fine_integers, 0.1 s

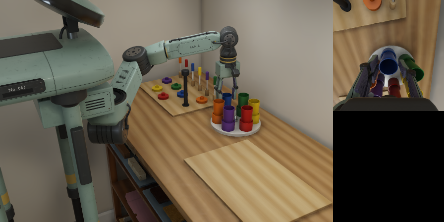R 762 132 100, 1 0 -100, 99 -17 1, 52. Base. Camera -38 -1025 747, 37 81 -45, 90 -43 -3
76205,13204,9962,23962,20271,83,5224,0,0,0

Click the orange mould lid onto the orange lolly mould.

76033,13521,13762,23974,20254,73,5221,-10,5,0
